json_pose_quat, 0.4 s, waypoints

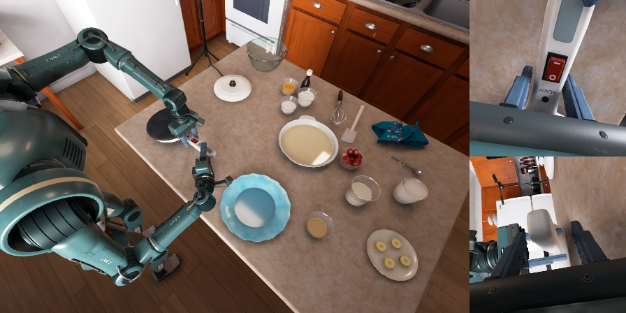R 464 -138 70, 63 77 -10, 2 -15 -99, 60. L 460 -45 49, 1 -16 -99, -99 -11 1, 40. Base. Camera 220 -572 811, 36 39 -85, 74 -68 0
{"right": {"position": [0.464, -0.138, 0.070], "rotation": [0.617, -0.713, 0.210, -0.259], "gripper": 0.060}, "left": {"position": [0.460, -0.045, 0.049], "rotation": [0.056, 0.741, -0.666, 0.058], "gripper": 0.040}, "base": [0.000, 0.000, 0.000]}

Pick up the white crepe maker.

{"right": {"position": [0.492, -0.105, 0.066], "rotation": [0.616, -0.713, 0.211, -0.260]}, "left": {"position": [0.460, -0.045, 0.050], "rotation": [0.055, 0.743, -0.665, 0.057], "gripper": 0.001}}
